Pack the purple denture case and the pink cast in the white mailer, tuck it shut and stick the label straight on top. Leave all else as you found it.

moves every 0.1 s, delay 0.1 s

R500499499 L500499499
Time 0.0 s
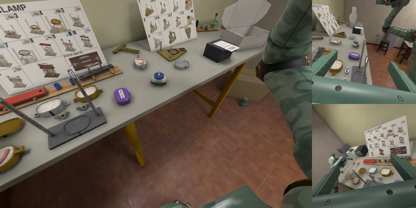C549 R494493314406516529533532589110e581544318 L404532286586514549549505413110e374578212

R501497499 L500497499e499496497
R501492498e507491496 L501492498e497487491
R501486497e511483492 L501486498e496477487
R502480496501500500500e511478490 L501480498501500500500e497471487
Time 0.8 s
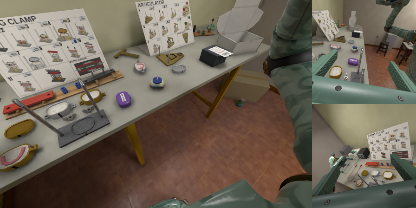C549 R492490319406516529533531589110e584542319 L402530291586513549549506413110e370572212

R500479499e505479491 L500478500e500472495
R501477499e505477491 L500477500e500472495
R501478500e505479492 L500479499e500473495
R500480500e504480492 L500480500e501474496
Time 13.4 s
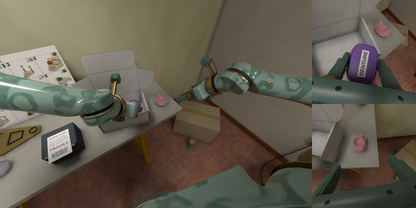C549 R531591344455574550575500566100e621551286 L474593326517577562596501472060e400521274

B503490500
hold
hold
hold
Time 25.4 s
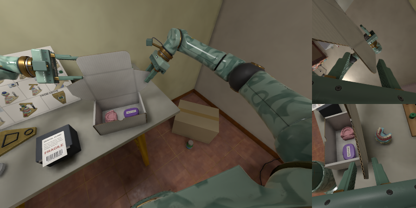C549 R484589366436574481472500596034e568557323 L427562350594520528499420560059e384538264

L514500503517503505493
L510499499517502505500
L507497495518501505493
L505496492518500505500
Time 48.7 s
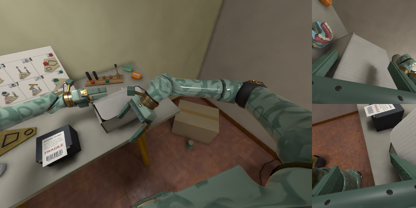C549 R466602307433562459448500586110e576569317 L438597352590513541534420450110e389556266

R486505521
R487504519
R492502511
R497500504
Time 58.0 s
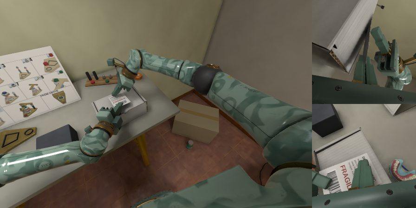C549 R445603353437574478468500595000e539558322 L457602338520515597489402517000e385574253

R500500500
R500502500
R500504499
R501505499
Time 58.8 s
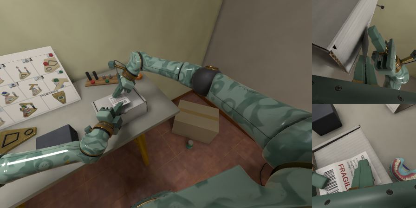C549 R445605353437574478468500595000e538559322 L457602338520515597489402517000e385573253

hold
R500499500
hold
hold
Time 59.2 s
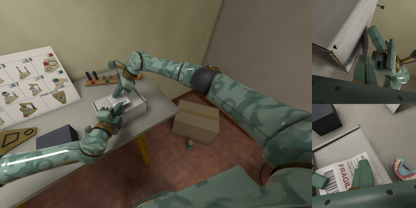C549 R445605353437574478468500595000e539559322 L457602338520515597489402517000e385573253

hold
R500501499 L500500500500500500510
R500503499 L500499498500500500509
L504496489
R501501498 L506492480
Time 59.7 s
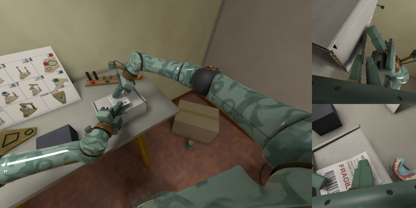C549 R445606353437574478468500595000e538559322 L457602338520515597489402517009e385574253

R505497492 L497490473
R510493484 L486488469
R513498482 L474485468e474484470
R511508484500499500500 L467483469e471476464
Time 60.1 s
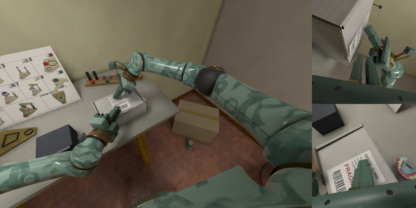C549 R447604349437574478468500595000e544559323 L456598327520515597489402517009e380573246

R506508490 L466482473e474475461
R503502495 L469484477500500500540e479477462
R507498490 L476487484500500500540
R511494484 L484491490500500500540
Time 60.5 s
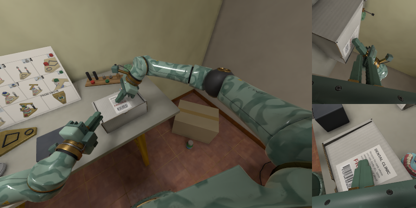C549 R450606345436574478467500594000e549561323 L441591315520515597489402517022e369563230

R513498483 L492494494501500500521
R512507484 L496497497
R507507490 L498499499
R502503496
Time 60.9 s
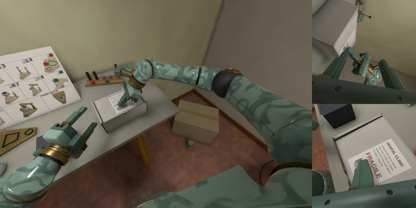C549 R455606338437574478467500594000e557562323 L437588312520514597489402517070e366560224

hold
hold
R507487502499500499514
R516472507499500499540
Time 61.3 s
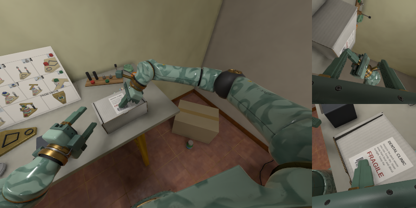C549 R456606338437574478467500594000e558562323 L437588312520514597489402517070e366560223

R525467513500500500531
R532474516500500500530
R534476517
R532478516
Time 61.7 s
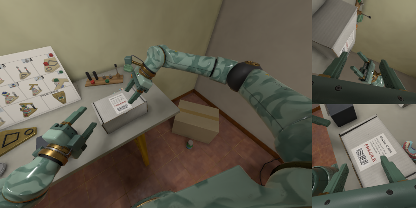C549 R468594343437574478468500595070e567556324 L437588312520514597489402517070e366560223

R520486510
hold
hold
hold
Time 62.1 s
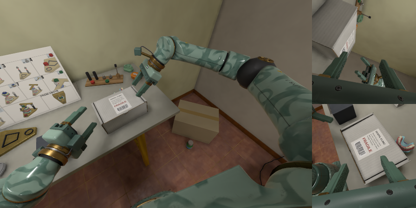C549 R475589347437574478467500595070e573552323 L437588312520514597489402517070e366560223

R500499500
hold
hold
hold
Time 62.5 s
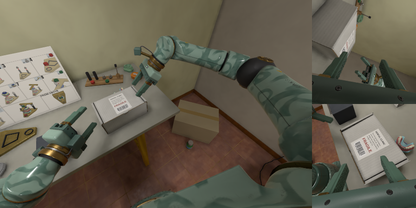C549 R475589347437574478467500595070e573552323 L437588312520514597489402517070e366560223

hold
hold
hold
hold
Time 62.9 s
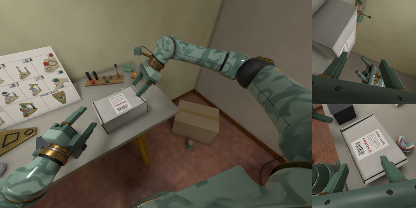C549 R475589347437574478467500595070e573552323 L437588312520514597489402517070e366560223

hold
hold
hold
hold
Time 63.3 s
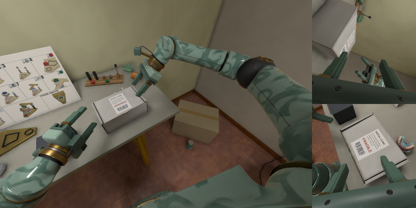C549 R475589347437574478467500595070e573552323 L437588312520514597489402517070e366560223

done
